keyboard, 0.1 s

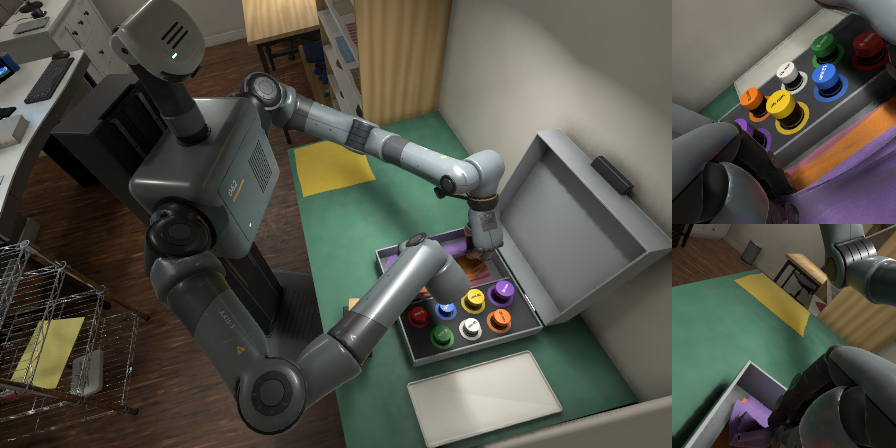R 79 761 405, -4 99 15, -21 -15 96, 0, tips 17 44 121, 24 57 124, 6 54 123, -14 43 57. L 242 760 443, -4 99 15, -23 -16 96, 0, tips 17 -43 121, 24 -56 125, 6 -53 123, -14 -43 56. Base. Camera 1599, -11 80 59, 99 13 0

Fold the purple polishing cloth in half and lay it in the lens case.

R> d1 f3 s3 i1 L> d1 f2 s3 i1
